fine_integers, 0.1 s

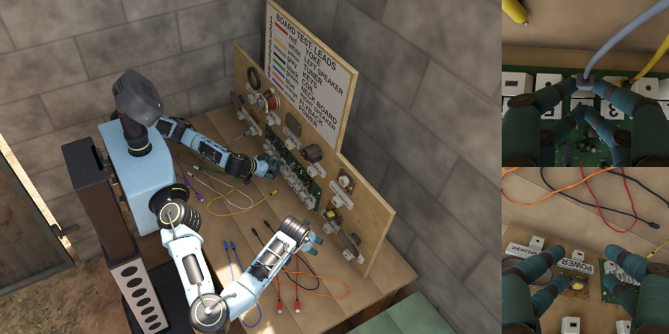R 418 -360 198, 41 24 -88, -50 86 0, 40, tips 18 -28 131, 19 28 131, -19 28 131, -19 -28 131. L 551 43 81, 84 6 -55, -8 100 -1, 11, tips 18 13 130, 19 -14 131, -19 -6 132, -19 4 133. Base. Camera -48 -882 1318, 31 59 -75, 88 -47 0
41762,-35953,19820,-6940,25697,1758,4007,1829,-2827,13120,1857,2800,13123,-1857,2782,13110,-1857,-2767,13112,55056,4311,8061,-997,21462,342,1116,1806,1320,12974,1857,-1416,13070,-1857,-612,13179,-1857,393,13270,0,0,0

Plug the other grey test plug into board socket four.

41773,-35952,19820,-6942,25698,1746,4019,1829,-2825,13123,1857,2772,13118,-1857,2810,13116,-1857,-2792,13117,54523,4325,8002,-999,21462,345,0,1810,97,12443,2057,501,12165,-1857,1631,11866,-1857,-2090,11711,1,0,0
